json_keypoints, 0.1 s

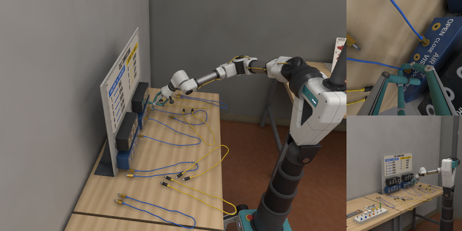R 690 -524 51, 59 -12 -80, 79 -15 60, 30, tips 0 41 169, 7 -9 195, -7 -9 196. Base. Camera 672 849 1052, -7 -79 -61, -100 6 3
{"arm": {"points": [618.9, -510.3, 146.8, 670.0, -520.5, 35.9, 709.2, -527.8, 65.8], "thumb": [0.0, 40.7, 169.4], "index": [7.4, -9.0, 195.2], "middle": [-7.2, -8.9, 195.5]}, "base": [0.0, 0.0, 0.000]}

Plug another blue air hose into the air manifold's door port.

{"arm": {"points": [625.4, -511.5, 148.0, 679.4, -521.9, 38.7, 716.2, -528.8, 67.8], "thumb": [0.0, 41.2, 169.7], "index": [-8.8, 3.8, 195.3], "middle": [9.3, 3.6, 194.6]}, "base": [0.2, 0.0, 0.000]}
